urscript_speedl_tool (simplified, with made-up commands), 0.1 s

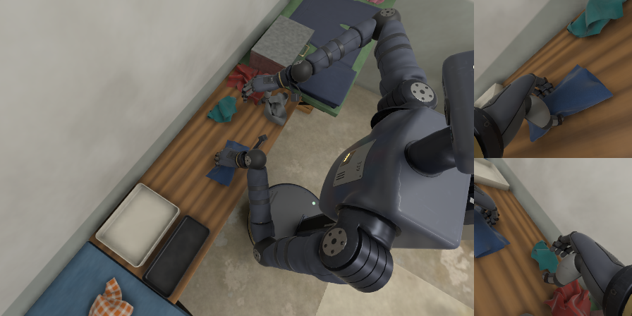R 114 723 555, -26 97 1, -97 -26 2, 50, tips 15 14 124, 22 79 125, 4 79 125, -13 80 122, -28 81 109. L 25 855 330, 1 100 -1, 86 -1 -50, 52, tips 15 -14 124, 21 -81 125, 4 -80 125, -13 -78 121, -28 -77 109. Base. Camera 876, 6 92 38, 100 -7 0

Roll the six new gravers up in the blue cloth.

right: speedl(in_tool([0.000, 0.000, 0.000, 0.00, 0.00, 0.00]), a=5)
right: rq_move(122)
right: set_thumb([0.000, 0.000, 0.000])
right: set_index([0.000, 0.000, 0.000])
right: set_middle([0.000, 0.000, 0.000])
right: set_ring([0.000, 0.000, 0.000])
right: set_little([0.000, 0.000, 0.000])
left: speedl(in_tool([-0.001, 0.000, -0.017, -0.05, 0.01, -0.01]), a=5)
left: rq_move(167)
left: set_thumb([0.001, 0.026, 0.008])
left: set_index([0.001, -0.010, 0.002])
left: set_middle([0.000, 0.000, 0.000])
left: set_ring([0.000, 0.000, 0.000])
left: set_little([-0.001, 0.012, 0.000])
set_base([0.000, 0.000, 0.00])
